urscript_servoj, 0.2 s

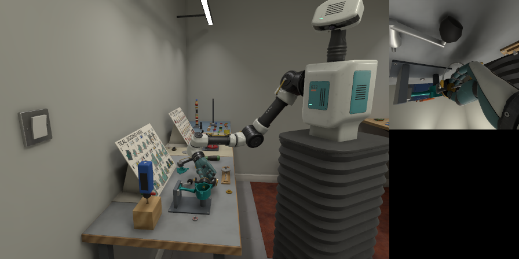R joints 19 26 77 87 -97 132, 474 -201 868, 39 92 4, -50 24 -83, 18, tips 14 30 124, 24 62 125, 6 63 125, -10 40 59, -21 40 53. Torso joints 390. Base. Camera 852 628 1300, -37 -91 -21, -92 38 -2
servoj([0.3257, 0.4544, 1.3466, 1.5183, -1.6979, 2.3053])
rq_move(208)
set_thumb([0.014, 0.030, 0.124])
set_index([0.024, 0.062, 0.125])
set_middle([0.006, 0.063, 0.125])
set_ring([-0.010, 0.040, 0.059])
set_little([-0.021, 0.040, 0.053])
set_torso([0.390])
set_base([0.000, 0.000, 0.0000])

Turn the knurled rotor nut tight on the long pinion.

servoj([0.3522, 0.4481, 1.2980, 1.5372, -1.7360, 2.3237])
rq_move(205)
set_thumb([0.014, 0.028, 0.124])
set_index([0.024, 0.063, 0.125])
set_middle([0.005, 0.064, 0.125])
set_ring([-0.010, 0.040, 0.060])
set_little([-0.021, 0.040, 0.054])
set_base([0.000, 0.000, -0.0003])
